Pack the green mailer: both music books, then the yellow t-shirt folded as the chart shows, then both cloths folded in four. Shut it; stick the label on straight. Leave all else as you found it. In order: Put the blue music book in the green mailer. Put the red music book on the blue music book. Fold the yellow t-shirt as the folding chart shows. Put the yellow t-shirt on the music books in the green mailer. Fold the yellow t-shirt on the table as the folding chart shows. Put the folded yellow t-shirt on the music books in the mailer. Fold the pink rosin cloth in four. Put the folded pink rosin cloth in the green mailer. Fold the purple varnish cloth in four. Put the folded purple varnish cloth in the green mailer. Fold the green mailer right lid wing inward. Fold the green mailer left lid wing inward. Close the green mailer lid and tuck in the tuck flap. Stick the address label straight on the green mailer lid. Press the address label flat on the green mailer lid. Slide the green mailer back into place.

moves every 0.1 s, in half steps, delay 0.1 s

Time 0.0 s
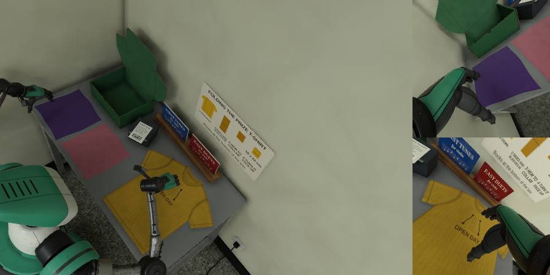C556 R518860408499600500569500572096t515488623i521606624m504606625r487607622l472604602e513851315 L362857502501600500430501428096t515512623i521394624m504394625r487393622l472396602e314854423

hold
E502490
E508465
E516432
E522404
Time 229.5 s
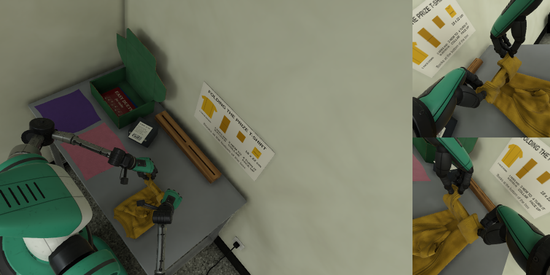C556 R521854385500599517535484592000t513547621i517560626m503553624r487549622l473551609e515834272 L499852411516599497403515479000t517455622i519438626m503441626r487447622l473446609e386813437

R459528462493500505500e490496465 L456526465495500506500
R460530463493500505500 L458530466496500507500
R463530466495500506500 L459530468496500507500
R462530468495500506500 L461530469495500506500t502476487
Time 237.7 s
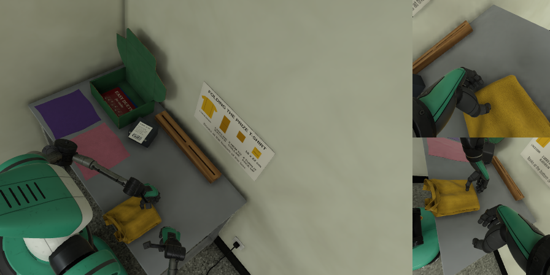C556 R521861345483598491507510599039t515520624i521574626m504574626r487575622l472576610e517807241 L505880393495597478423482439052t515486624i521420625m504420625r488420622l473417610e410831424

L500514500
hold
L500500500
hold
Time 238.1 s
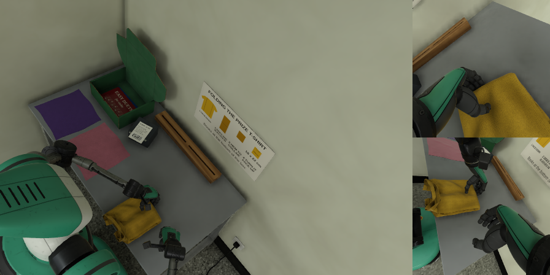C556 R521861344483598491507510599039t515520624i521574626m504574626r487575622l472576610e517807241 L505883393495598478422483439052t515486624i521420625m504420625r488420622l473417610e409831423

hold
L500502500
L500504500
L500506497
hold
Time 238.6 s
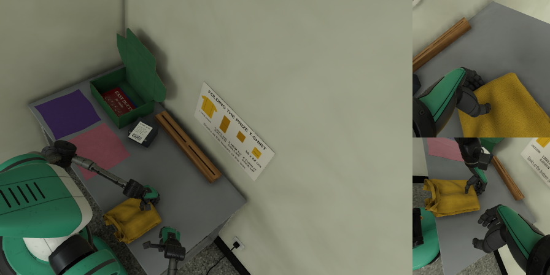C556 R521861345483598491507510599039t515520624i521574626m504574626r487575622l472576610e517807241 L505883393496598479422483439051t515486624i521420625m504420625r488420622l473417610e409831423

L498506499
L498506499t500497500i500503500m500502500r500503500l500501500
L495504496t500496500i500502500m500500501r500506500l500506500
R500500500 L492504494t501489499i500505500m500502500
L490504494t502479497i500510499m500505500r500504500l500505500
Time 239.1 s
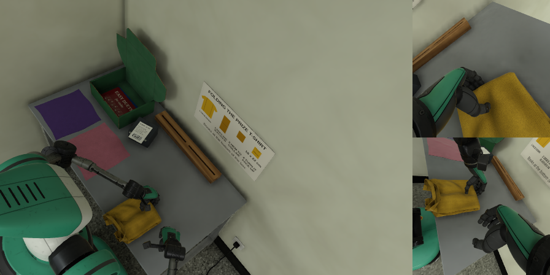C556 R521861345483598491507510599039t515520624i521574626m504574626r487575622l472576610e517807241 L505883392496598479422484439046t515482624i521423625m504421625r488424622l473422610e409831423

L490504494t502477495i499512498m500507499r500503500l500503500
L492504494499500502500t502472491i499516497m500510499r500504500l500504500
L492502494t502477491i499515496m500511498r500506500l500506500
L492502494t501484494i500512497m500510498r500507500l500507500
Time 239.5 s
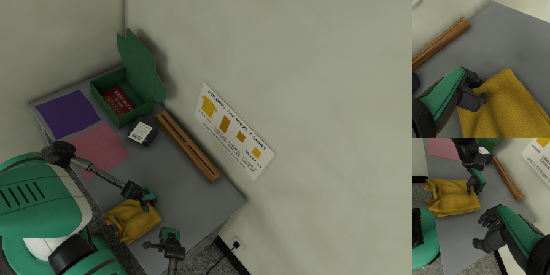C556 R521861344483598491507510599039t515520624i521574626m504574626r487575622l472576610e517807241 L503884391495598479422483439004t517454617i520438623m504432623r488429622l473427610e408832423

L491502495i500510498m500508499r500507500l500507500
L491502495t501489496i500511497m500506499r500506500l500506500
L492502494t501488495i500513496m500505499r500505500l500505500
L494502495t500493498i500510497m500503500r500505500l500505500
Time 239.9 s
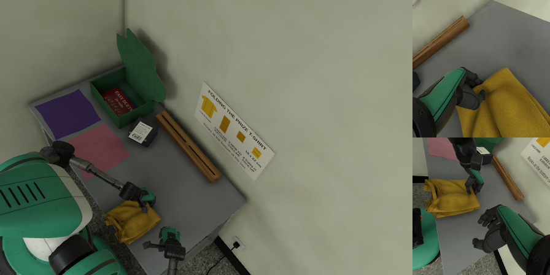C556 R521861344483598491507510599039t515520624i521574626m504574626r487575622l472576610e517807241 L502884390495597478422483439000t517453618i521438624m504439622r488437622l473435610e407832423

L497504497t499500501i500507499m500501501
Lt499502502i500506499r500503500l500503500
Lt499499500i500507498m500502500r500503500l500502500
L498504499t500494498i500509497m500503499r500503500l500502500
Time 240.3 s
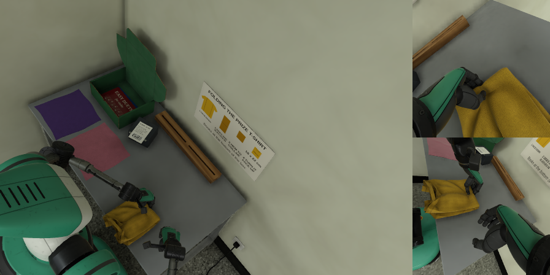C556 R521861344483598491507510599039t515520624i521574626m504574626r487575622l472576610e517807241 L502884390495598478422483439001t517455620i521440624m504440624r488441622l473439610e407832423

Lt500491496i499510497m500504499
Lt501489495i499511496
L498504499t501487494i499512496m500504499l500501500
Lt501486494i499514496m501504499r500501500
Lt502484493i499515495m501505499
L498506499t502481491i499517494m501506498r500502500l500502500
Lt502479490i500518493m500507498r500503500
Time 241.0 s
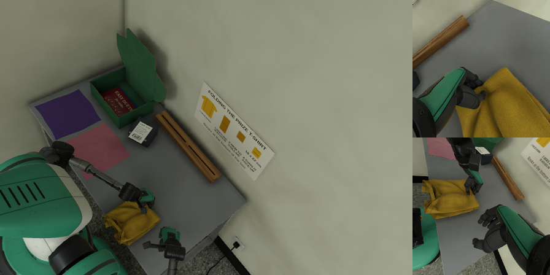C556 R521861344483598491507510599039t515520624i521574626m504574626r487575622l472576610e517807241 L502884389495598478422483439000t517455620i520440625m505443624r488443622l473441610e407832422

L498504499m500507497l500502500
Lt502479489
Lt502479489i499519493m500507497r500502500l500502500
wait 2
Lt502478488i497519492m501508497
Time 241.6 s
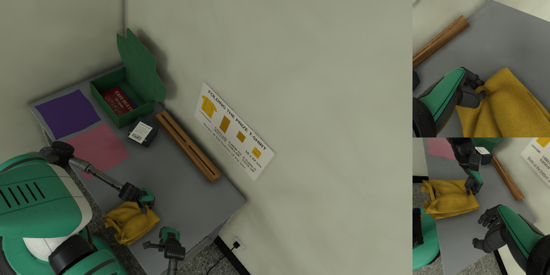C556 R521861344483598491507510599039t515520624i521574626m504574626r487575622l472576610e517807241 L501884390495598478422483439000t517454621i523440626m504443624r487446622l473445610e407832422

hold
Li498520492r500501499l499501500
L500502500
L499496502500500500500
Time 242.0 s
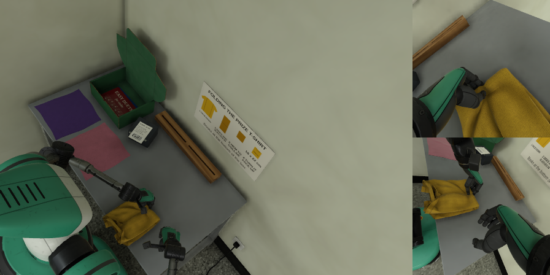C556 R521861344483598491507510599039t515520624i521574626m504574626r487575622l472576610e517807241 L501884389495597478422483439000t517454621i522440626m504444625r487447622l472446610e407832422

L502490501501500498500t502477488r500501500
L503484503
L503478503503500497500t501483492i498517494m500506497
L503476503503500497500t500490497i498512496m500504499r500501500
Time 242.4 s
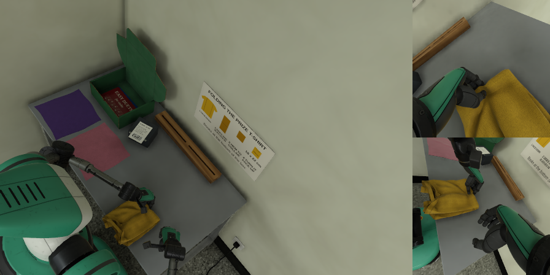C556 R521861344483598491507510599039t515520624i521574626m504574626r487575622l472576610e517807241 L502881390497598480422485439000t517455621i522440626m504444625r487447622l472446610e407832423

L503476503503500497500t499493498i499511497m500503499
L503474503503500497500i499511496r500501500l500501500
L503468503503500497500t500492497i499512496m500504498r500502500
L506464502503500497500
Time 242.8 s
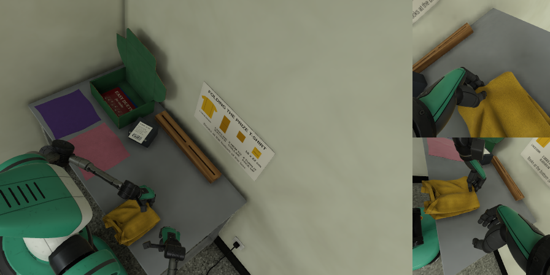C556 R521861344483598491507510599039t515520624i521574626m504574626r487575622l472576610e517807241 L502876390499598481422487439000t517455622i521441626m504444625r487448622l472446610e407831424

L505462504503500497500
L505462504503500497500
L503470503503500497500
L504478501
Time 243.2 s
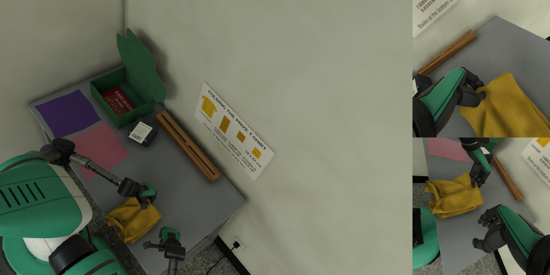C556 R521861344483598491507510599039t515520624i521574626m504574626r487575622l472576610e517807241 L503869391501599483422490439000t517455622i521441626m504444625r487449622l472447610e408829425

L502486501501500498500
hold
hold
hold
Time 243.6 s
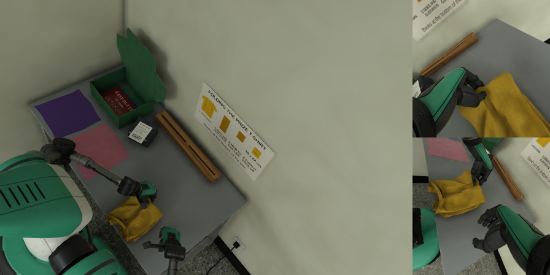C556 R521861344483598491507510599039t515520624i521574626m504574626r487575622l472576610e517807241 L504867391502599484422491438000t517455622i521441626m504444625r487449622l472447610e408829425

hold
hold
L498492499501500498500
L495482496503500497500e499492507
L494470495502500494500
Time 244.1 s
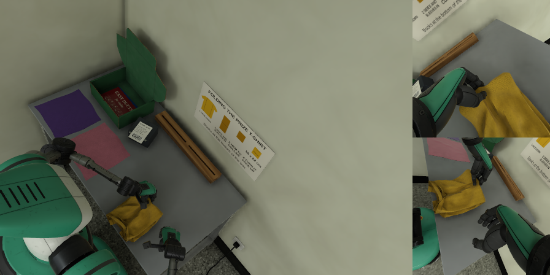C556 R521861345483598491507510599039t515520624i521574626m504574626r487575622l472576610e517807241 L503865391503599485422493438000t517455622i521441626m504444625r487449622l472447610e408829426

L491464492502500494500
L489458491505500494500
L489454491505500494500
L489452491505500494500
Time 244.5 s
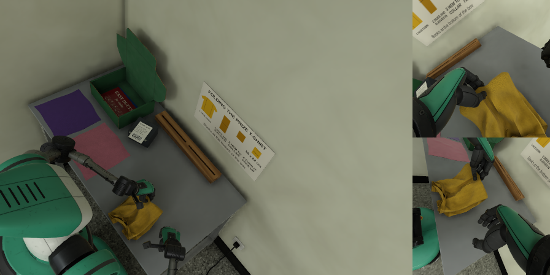C556 R521861344483598491507510599039t515520624i521574626m504574626r487575622l472576610e517807241 L501857389507599488421498438000t517455622i521441626m504444625r487449622l472447610e408827427

L489450491505500494500
L489450491506500492500
L489454491506500492500e509488508
L489460491505500494500e509488508
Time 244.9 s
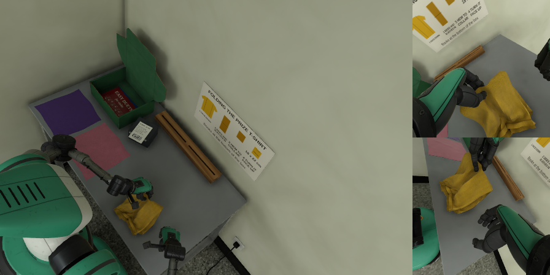C556 R521861344483598491507510599039t515520624i521574626m504574626r487575622l472576610e517807241 L499847388512599492422505438000t517455622i521441626m504444625r487449622l472447610e409825428

L491464492504500495500
L494472495503500497500
L495480496
L497488497
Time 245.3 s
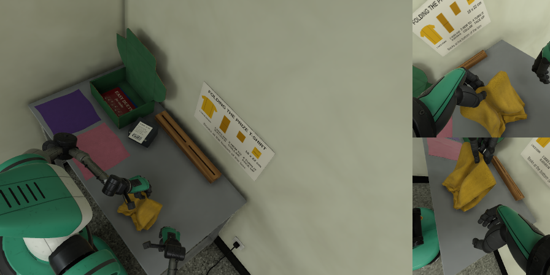C556 R521861344483598491507510599039t515520624i521574626m504574626r487575622l472576610e517807241 L498841387515599494422508438000t517455622i521441626m504444625r487449622l472447610e411824429

hold
hold
hold
L500500500
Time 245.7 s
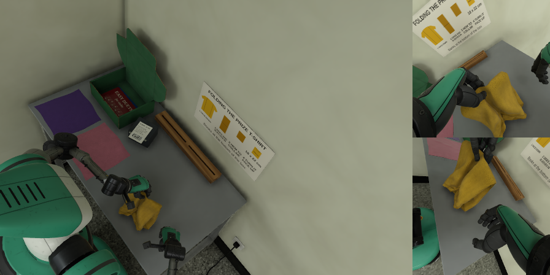C556 R521861344483598491507510599039t515520624i521574626m504574626r487575622l472576610e517807241 L498841387515599494422508438000t517455622i521441626m504444625r487449622l472447610e411824429

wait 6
L503486503503500497500
L506474505505500494500
L509460508506500490500
L511456512508500488500
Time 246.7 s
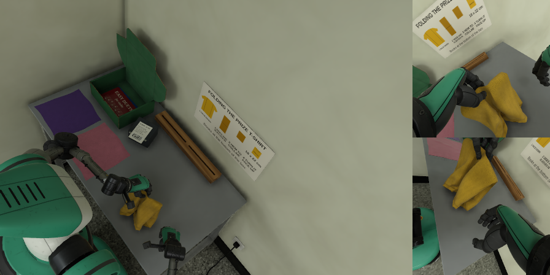C556 R521861344483598491507510599039t515520624i521574626m504574626r487575622l472576610e517807241 L499836388519598497422513439000t517455622i521441626m504444625r487449622l472447610e412823429

L514456515509500489500
L514462517509500489500
L519468524509498489500t500489496i499512496m500505498
L522474529510498488500t501486494i499514495
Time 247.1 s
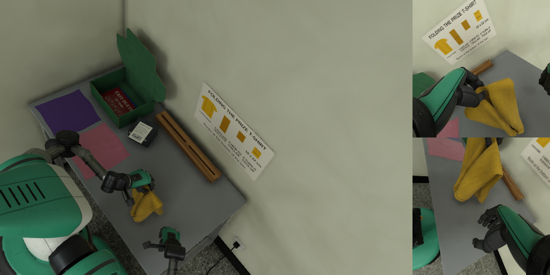C556 R521861344483598491507510599039t515520624i521574626m504574626r487575622l472576610e517807241 L502829391525597502423522440000t517455622i521441626m504444625r487449622l472447610e414820431

L525478535510496488500t501483492i499516494m501506497e497484510
L524480536508494488500t502480490i499518493m501507496l500501500e497484510
L521484531506494490500t502478488i499520492m501508496
L515490523505496494500t503475487i499522491m501509496
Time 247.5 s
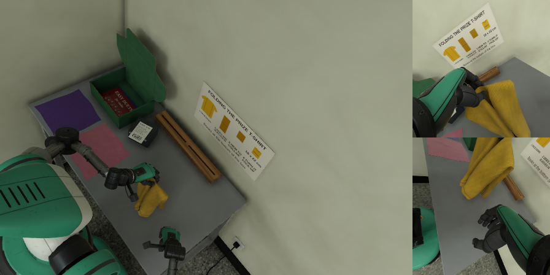C556 R521861345483598491507510599039t515520624i521574626m504574626r487575622l472576610e517807241 L508824399533594510428532439000t516454622i520440626m504444625r487449622l472447610e413817432

L508494512
L502496504
Lt504475486
hold
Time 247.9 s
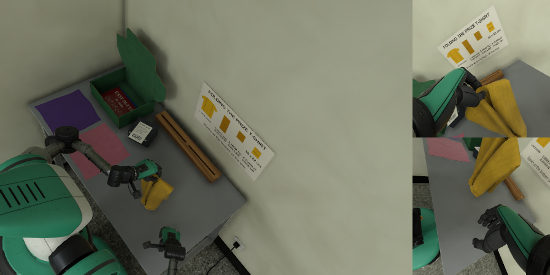C556 R521861345483598491507510599039t515520624i521574626m504574626r487575622l472576610e517807241 L509823401534593512429534438000t516454622i516440626m504444625r487449622l472448610e413817433

hold
hold
hold
hold
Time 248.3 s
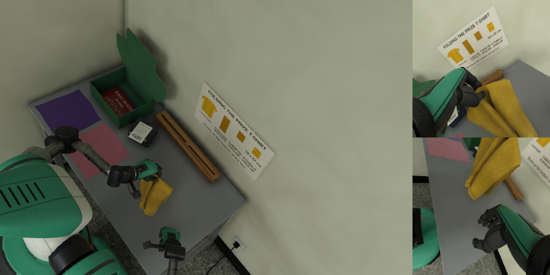C556 R521861345483598491507510599039t515520624i521574626m504574626r487575622l472576610e517807241 L509823401534593512429534438000t516454622i516440626m504444625r487449622l472448610e413817433

hold
hold
hold
hold
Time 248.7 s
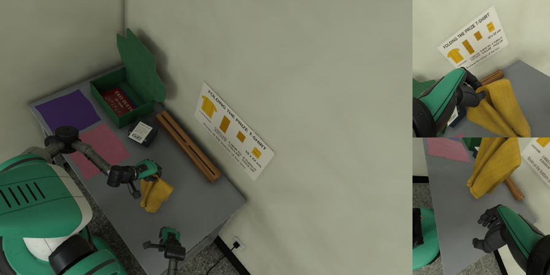C556 R521861344483598491507510599039t515520624i521574626m504574626r487575622l472576610e517807241 L509823400534593512429534438000t516454622i516440626m504444625r487449622l472448610e413817433

hold
hold
hold
hold
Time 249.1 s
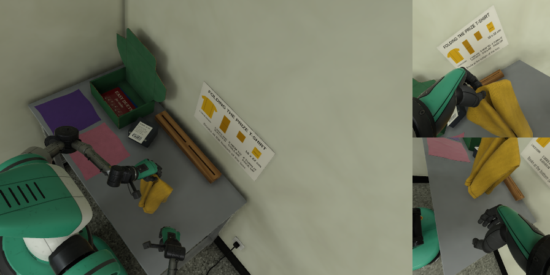C556 R521861344483598491507510599039t515520624i521574626m504574626r487575622l472576610e517807241 L509823400534593512429534438000t516454622i516440626m504444625r487449622l472448610e413817433

hold
hold
hold
hold
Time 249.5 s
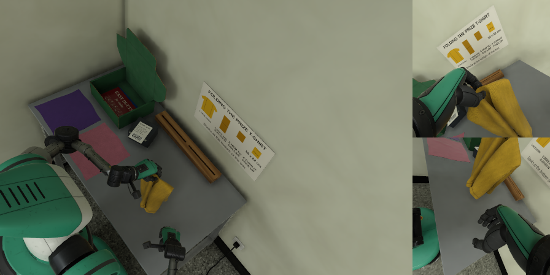C556 R521861345483598491507510599039t515520624i521574626m504574626r487575622l472576610e517807241 L509823400534593512429534438000t516454622i516440626m504444625r487449622l472448610e413817433

hold
hold
hold
hold
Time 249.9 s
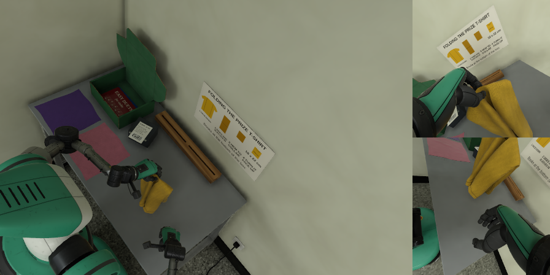C556 R521861345483598491507510599039t515520624i521574626m504574626r487575622l472576610e517807241 L509823400534593512429534438000t516454622i516440626m504444625r487449622l472448610e413817433

hold
hold
hold
hold
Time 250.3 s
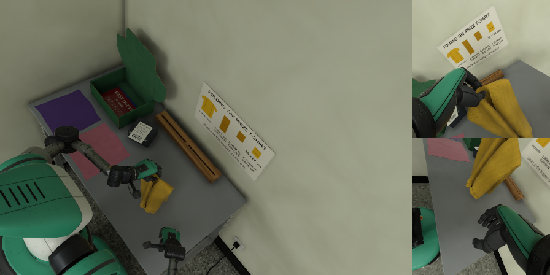C556 R521861345483598491507510599039t515520624i521574626m504574626r487575622l472576610e517807241 L509823400534593512429534438000t516454622i516440626m504444625r487449622l472448610e413817433

hold
hold
hold
hold
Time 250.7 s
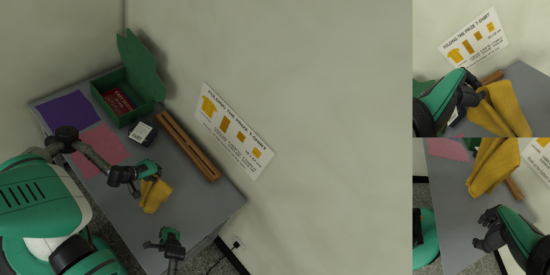C556 R521861345483598491507510599039t515520624i521574626m504574626r487575622l472576610e517807241 L509823400534593512429534438000t516454622i516440626m504444625r487449622l472448610e413817433

hold
hold
hold
hold
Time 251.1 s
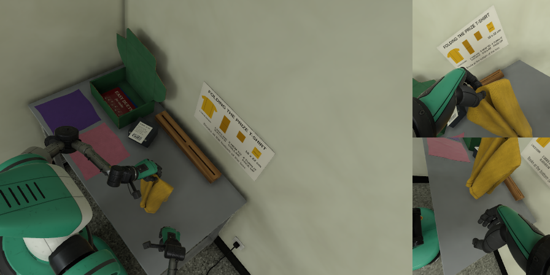C556 R521861345483598491507510599039t515520624i521574626m504574626r487575622l472576610e517807241 L509823400534593512429534438000t516454622i516440626m504444625r487449622l472448610e413817433

R500500494501498498500l500501500 L504500498500504500500
R501498490503498497500t500499500i500501500m500501500r500501500 L510498495500510500500
R500496484503498497500 L514498493500514500500
R501496480502498494500 L515498492498518499500
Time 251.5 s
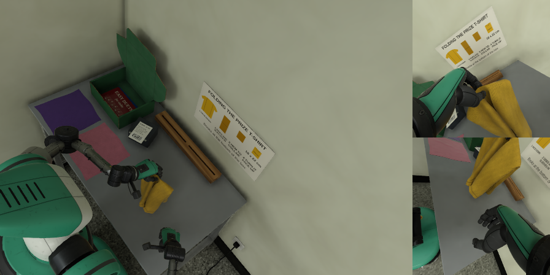C556 R521861343485599493506508599041t515519624i521575626m504575626r487575622l472577610e517803239 L510823400535593510425534443000t516454622i516440626m504444625r487449622l472448610e413817433

R502498476504498493500e513408485 L518498489498522499500
R501496474505498491500l500501500 L520498488500524500500
R499496473505496491500e527336518 L523498488501526498500
R499496473504494493500e523332541 L524498487501528498500t503478488i504521492
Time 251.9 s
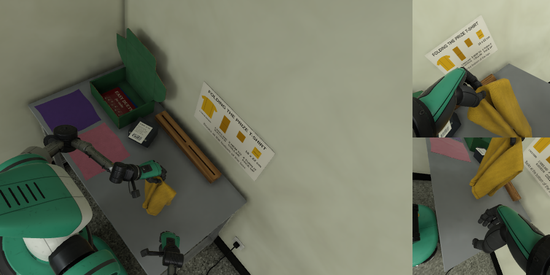C556 R521860338490599495505505600041t515519624i521575626m504575626r487576622l472578610e521778239 L514823397536593504418534454000t516454622i516440626m504444625r487449622l472448610e412816434

R499496473504496493500e507372538 L524498487498528499500t503476488
R501494472505496491500t500499500i500501500m500501500r500501500e490418518 L526498485498530499500t502475487i501523491
R502494470505496491500 L524498484498530499500t500475486i496522491m500508496r500501500l500501500
R502494470504496493500l500501500 L524498481500530500500t500475486
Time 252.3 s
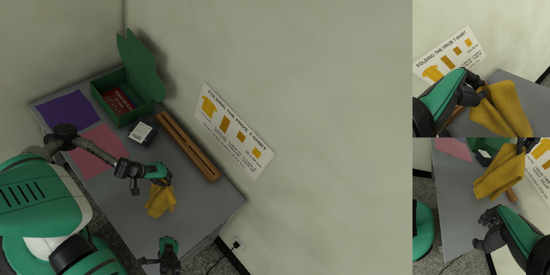C556 R522860333496600498502502600042t515518624i521575626m504576626r487576622l472578610e520757244 L520823394536593497410534472000t518454622i521440627m505446625r487449622l472448610e412814434

R502496473504496495500e485464505 L523498483500530500500
R503496479503496497500e486474501 L523498483498530499500
R504498483500496497500e490484499 L520500483498530499500
R505498485e491492492 L517500483500528500500
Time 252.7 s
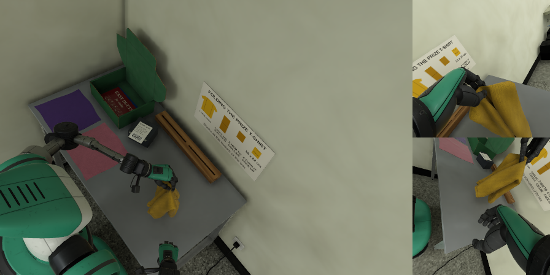C556 R523859327500600500499500600043t515518624i521576626m504576626r487576622l472579610e517751244 L525823390535593488406534495000t520454622i525441627m505447624r487450622l472448610e414812435

R506496484e487502484 L517498483500528500500
R505496485500498500500e484512476 L518498482498528499500t499477488i495520492
R503496487500496500500e484516476 L518500479498530499500t500476487i495521491
R505498488500496500500e487514478 L518504479500530500500t499477488
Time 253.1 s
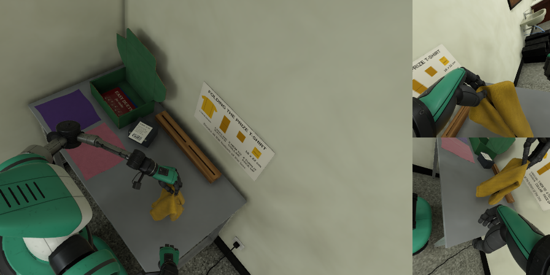C556 R524858324500600500497500600043t515518624i521576626m504576626r487576622l472579610e514753240 L529823385531593481407534514000t519454622i524440627m504447624r487450622l472448610e418810435

R505496488500496500500 L520502480500532500500t500476487
R505496488500496500500 L518500479500532500500t500477488m500506497
R503496490 L518502479500532500500t499482491i496518493m500505498
R503496490500498500500 L518500479500532500500t498483492i496517493
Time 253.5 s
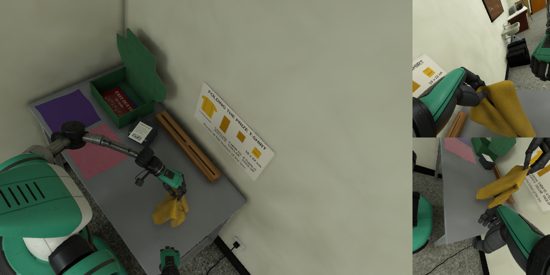C556 R525858322500600500495500600043t515518624i521576626m504576626r487576622l472579610e512755236 L532823381527593475412534533000t520454622i524441627m504447624r487450622l472448610e423808433

R505496491500496500500 L518502479500532500500t497491497i496513496m500502499
R505496491 L517502480498532499500
R505496491500498500500 L517502480498530499500t499487494i498515494m500503498
R503496490499498502500 L516502482500528500500t499483492i499518493m501505497r500501500l500501500
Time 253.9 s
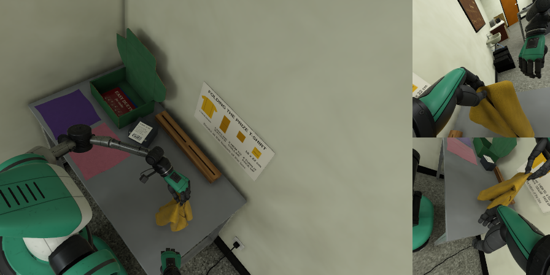C556 R526857321500600501493499600043t515518624i521576626m504576626r487576622l472579610e510756234 L536824377521593469422534552000t518455623i521440627m504446625r487450622l472448610e431809429

R502498491499496502500 L513500482500526500500t500480490i499520492m501506497
R502498494 L511500483500522500500t500478489i498521492m501507497
R502498494 L512500486500520500500t499484493i497517494m500505498
R502496494 L510502488500516500500t498490496i497514495m500503499
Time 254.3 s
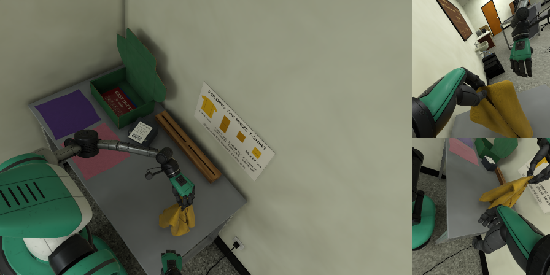C556 R526856319500600500491500600043t515518624i521576626m504576626r487576622l472579610e509756233 L538824373515593466432534565000t519454623i524441627m504447625r487451622l472449610e438808424

R501498496500498500500 L508502491500512500500
L504500493500510500500t498490496
hold
hold
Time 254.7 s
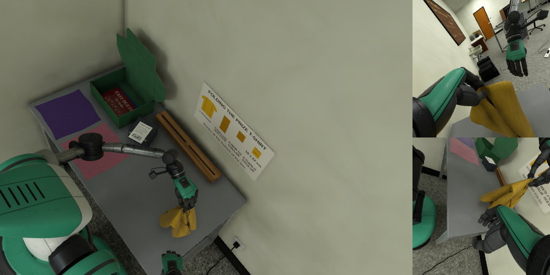C556 R527856318500600500490500599043t515518624i521576626m504576626r487576622l472579610e508756233 L540824371512593465438534571000t519455623i522440627m504447625r487451622l472449610e441808421

hold
hold
hold
L500500500
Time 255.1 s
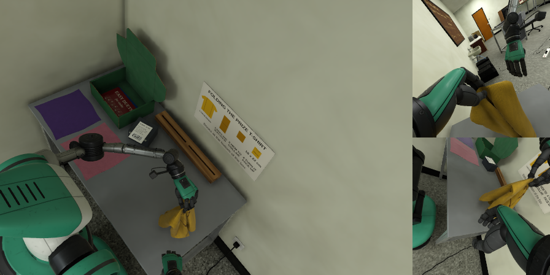C556 R527856318500600500490500599043t515518624i521576626m504576626r487576622l472579610e508756233 L540824371512593465438534571000t519455623i523440627m504447625r487451622l472449610e441808421

hold
hold
hold
hold
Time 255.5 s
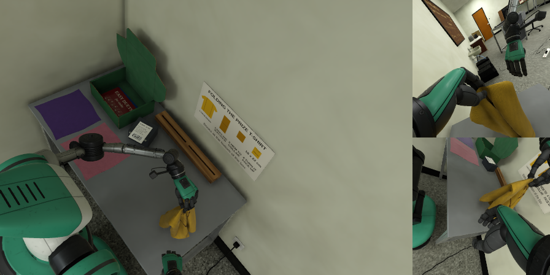C556 R527856318500600500490500599043t515518624i521576626m504576626r487576622l472579610e508756233 L540825371512593465438534571000t519455623i523440627m504447625r487451622l472449610e441808421

hold
L499500502
L491506511
L479514524
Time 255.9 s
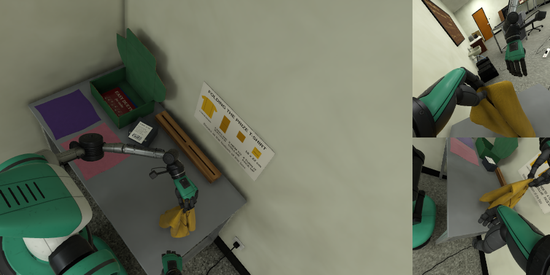C556 R527856318500600500490500599043t515518624i521576626m504576626r487576622l472579610e508756233 L539825372512593465438534571000t519455623i523440627m504447625r487451622l472449610e440808422

R500498500 L469524537
R500498500 L462530544e459514526
L461536546e457516526
L461540543
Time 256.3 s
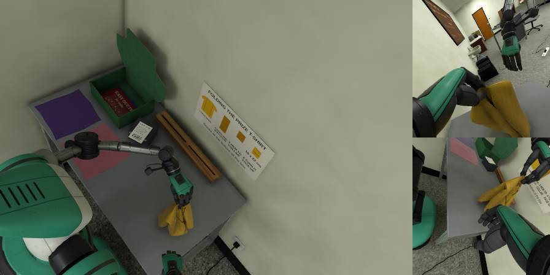C556 R527856318500600500490500599043t515518624i521576626m504576626r487576622l472579610e508756233 L533830379512593465438534571000t519455623i523440627m504447625r487451622l472449610e432811426

L462548541
L464554543
L464562543498502499500
L462566541497502497500
